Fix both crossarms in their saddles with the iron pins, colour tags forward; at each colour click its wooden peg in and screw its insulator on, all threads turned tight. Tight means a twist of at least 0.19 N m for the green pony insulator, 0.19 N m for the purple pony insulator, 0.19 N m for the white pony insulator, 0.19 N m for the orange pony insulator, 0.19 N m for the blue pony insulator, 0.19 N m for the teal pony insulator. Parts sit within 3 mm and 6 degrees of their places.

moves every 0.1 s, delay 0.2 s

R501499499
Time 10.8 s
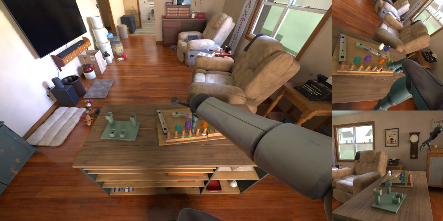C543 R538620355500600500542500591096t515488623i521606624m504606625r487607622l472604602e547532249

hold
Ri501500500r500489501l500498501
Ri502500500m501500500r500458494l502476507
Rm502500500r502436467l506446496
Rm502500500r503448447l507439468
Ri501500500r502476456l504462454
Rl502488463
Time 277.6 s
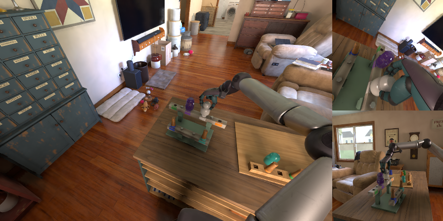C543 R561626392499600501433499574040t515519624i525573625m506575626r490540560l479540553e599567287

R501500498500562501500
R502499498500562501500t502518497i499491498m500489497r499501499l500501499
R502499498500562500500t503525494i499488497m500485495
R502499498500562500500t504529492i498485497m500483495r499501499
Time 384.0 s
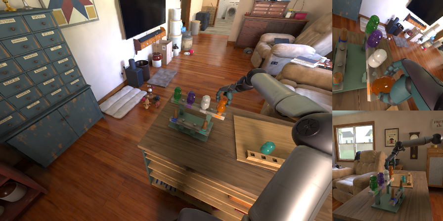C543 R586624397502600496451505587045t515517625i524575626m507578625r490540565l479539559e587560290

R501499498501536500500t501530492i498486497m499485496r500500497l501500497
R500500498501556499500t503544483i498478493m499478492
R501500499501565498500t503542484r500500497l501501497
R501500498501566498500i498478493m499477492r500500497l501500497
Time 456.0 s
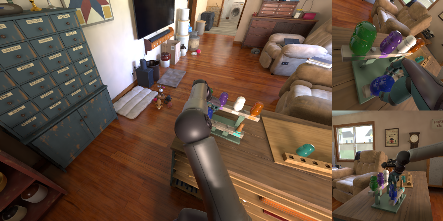C543 R571643399501600501599499515042t514517625i524573626m506574626r490543556l478542551e520570307

R500499498499470499500
R500499498499447500500
R500499498499435500500t500501500i500502500r500499502l500499502
R500500498498429500500r500499504
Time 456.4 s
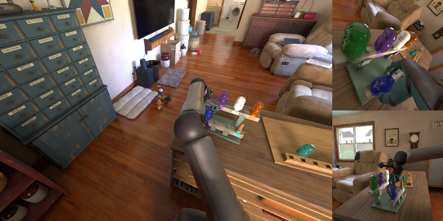C543 R571643399502600500599498514049t515513625i524577626m506578626r490543556l478542551e519575309

R500500498499430500500i499501500r500497505l501498505
R500499498500435499500t500501500r500499506l501499503
R499498498501441499500
R499497499501444500500r500501503l501499503
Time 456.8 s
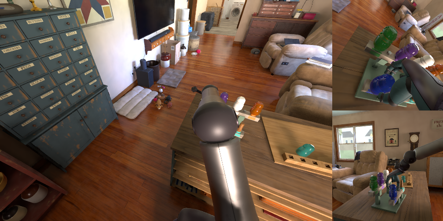C543 R571643399501600498562501579049t515514625i524578626m506578626r490540560l478540555e529557299

R499496499500445500500r500500502
R501495500500443501500r500500502
R501495500500438501500l500500502
R502495500501435502500t500505500i500494500m500494500r500500501
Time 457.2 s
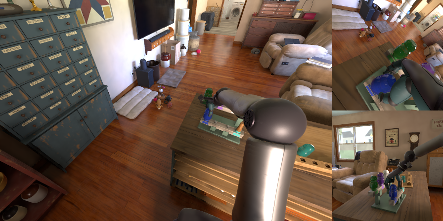C543 R570644399503600498503502600049t515515625i523578626m506579626r490540564l479539558e556551294

R503495500501439502500
R504496499501454502500t500501500i500494500m500494500
R503497499501485502500t500511498i500495499m500495498
R502498498501517501500t500528493i499488497m500487495r500500497l500500498
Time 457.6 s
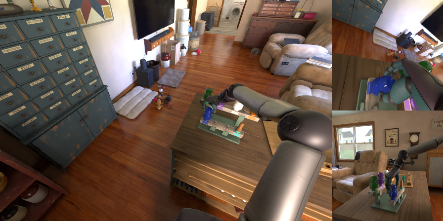C543 R570643399503600500438502579043t516516625i524574626m506575626r490540566l479539559e582561295

R500499498501545501500t502543485i498481494m500480492l501500497
R500499498501559500500r500500497
R501499498501562500500t504540486i498480495m499478492r500500497l501501497
R502499498502559500500t505537487i498482495m499479492r500500497
